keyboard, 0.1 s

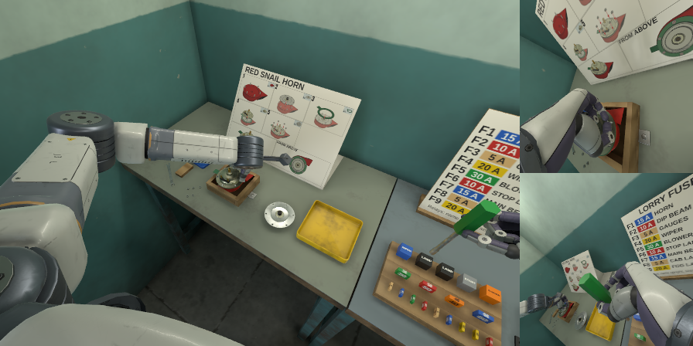R 374 384 219, -83 31 46, 48 0 88, 11, tips 15 28 124, 15 64 125, 7 45 63, -10 43 56, -22 42 51. L -60 589 521, -21 98 -2, 7 0 -100, 0, tips 17 -35 107, 19 -53 108, 6 -45 67, -10 -41 59, -21 -41 53. Base. Head 24 48. Camera 645, 0 74 67, 100 0 0

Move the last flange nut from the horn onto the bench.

R> x11 L> a4 r10 s1
